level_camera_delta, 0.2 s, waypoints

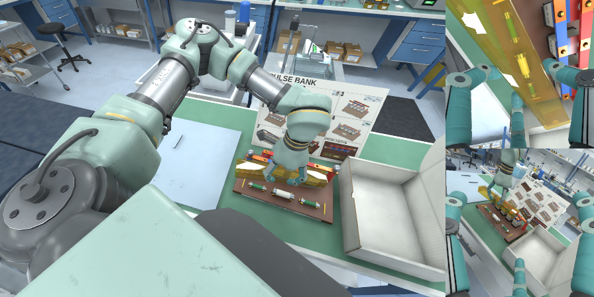R 374 304 -49, -33 12 94, 94 11 32, 142, tips 0 -82 147, 71 41 147, -71 41 147. L 174 489 293, 0 100 1, 14 -1 99, 55, tips 0 42 147, 25 -20 145, -26 -20 145. Base. Head 39 51. Camera 635, 0 78 63, 100 0 0

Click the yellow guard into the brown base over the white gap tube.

R500500500500500500500 L527539479501518500485t500478493i489513494m514514493 B500500500
